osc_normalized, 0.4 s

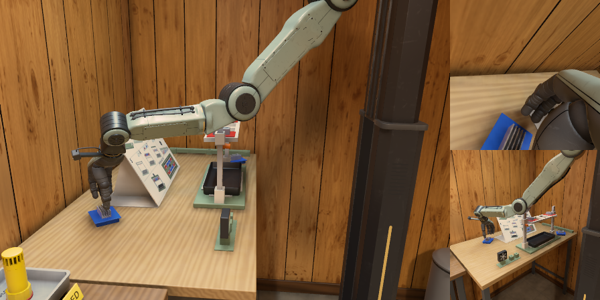R 727 179 72, -1 0 -100, 65 -76 -1, 73, tips 20 10 149, 27 102 150, 5 102 150, -17 103 146. Base. Camera 257 1085 489, 11 -96 -27, -99 -12 1

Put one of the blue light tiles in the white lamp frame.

[0.005, -0.007, -0.113, -0.010, -0.010, -0.016, -0.28, 0.000, 0.000, 0.000, 0.000, 0.000, 0.000, 0.000, 0.000, 0.000, 0.000, 0.000, 0.000, 0.000, 0.000, 0.000]
